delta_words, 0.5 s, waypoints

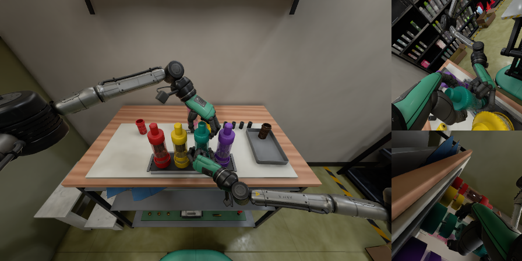R 25 425 351, -1 11 99, -100 0 -1, 49, tips 14 14 124, 24 78 126, 7 78 125, -10 43 56, -22 42 51. L 24 326 356, 0 100 0, -94 -1 34, 56, tips 16 -11 124, 24 -82 125, 7 -82 126, -10 -43 56, -22 -42 51. Base. Head 0 38. Camera 522, 0 67 75, 100 0 0

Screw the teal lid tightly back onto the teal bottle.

R right 1 down 1 tipaway 0 close 15t505542486i497474494m499475492r500500500l500500500 L down 1 cw 17 open 1t500501500i500500500m500499500r500500502l500499502 B500500500
